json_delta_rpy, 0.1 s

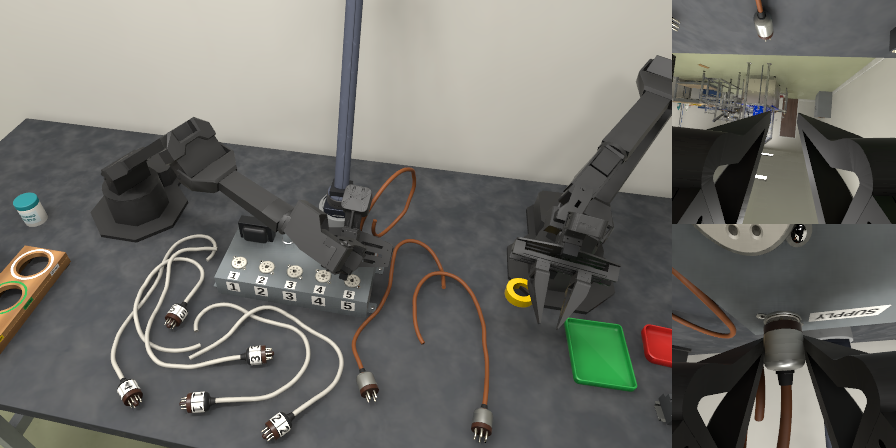R 133 64 76, -76 7 -64, -9 -100 0, 31. L 327 381 187, 89 -15 -43, 15 99 -4, 24. Camera 812 164 816, -69 -15 -71, -21 98 -1

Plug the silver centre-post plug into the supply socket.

{"right": {"grip": 0.40}}
